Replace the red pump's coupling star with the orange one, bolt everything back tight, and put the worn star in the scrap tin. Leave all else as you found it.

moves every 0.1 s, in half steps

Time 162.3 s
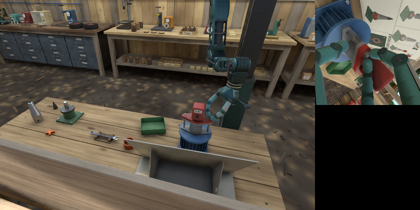C534 R560617410441572463439430463031t500454652i511507653m489506652e579580488

R503488493503544501500i504503499
R506494484500590500500i502501500
R504498481500610500500i499500500
R502500482500616500500
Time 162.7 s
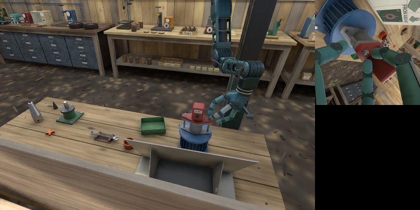C534 R560616408430572499428430499034t500454652i514508652m488507652e582574473

R496500483500616500500
R492500488499614498500
R487504492499614498500
R488508493499606498500
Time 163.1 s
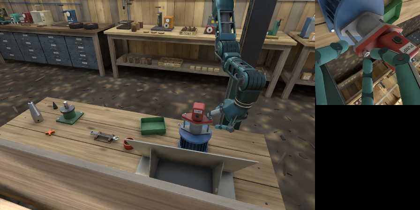C534 R559616406459572557458430558033t500454652i512507652m488507652e578558452

R492512496500568500500
R498516501500520500500
R506512506500472500500
R511506509499438498500m501500500
